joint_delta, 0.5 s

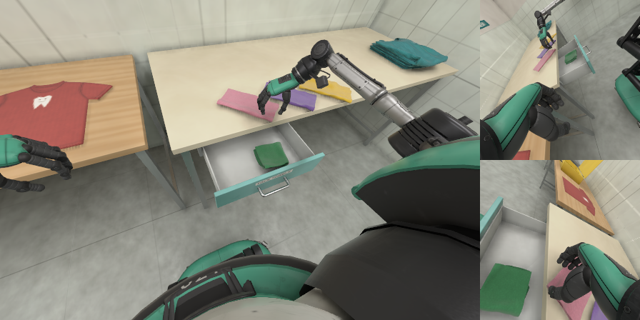R joints 51 61 -37 79 101 -77 -62, 530 -353 871, 0 1 -100, 39 92 1, 50, tips 15 15 125, 21 80 126, 4 79 125, -13 80 122, -27 82 109. L joints 53 83 -47 111 120 -65 -58, 427 271 932, 1 -10 -100, -25 96 -10, 35, tips 15 -22 124, 21 -72 125, 4 -72 125, -12 -72 122, -28 -75 109. Torso joints 227. Base. Head -23 49. Camera 132 -31 1265, 49 -26 -83, -39 -92 6

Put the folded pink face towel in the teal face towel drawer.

R607377464367376539615500i500501500m500500500 L500500500500500500500499t500500500m500499500r500500500l500500500 B500500500
